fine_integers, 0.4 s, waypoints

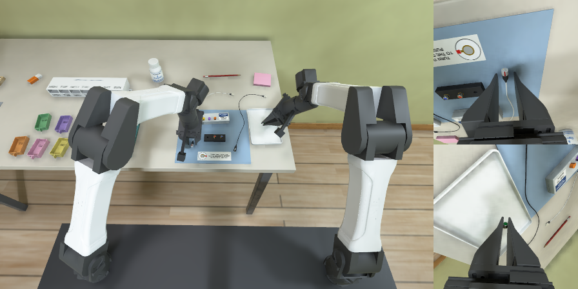R 539 -171 37, 33 48 -81, 48 66 58, 7. L 462 97 14, 25 -1 -97, 5 100 0, 24. Camera 23 1 691, 54 1 -84, 1 -100 0
53940,-17135,3689,8681,27002,8740,709,46161,9717,1447,698,28832,-87,2444

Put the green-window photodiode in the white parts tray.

53945,-17179,1812,8658,26958,8714,0,46162,9718,1447,699,28835,-94,2434
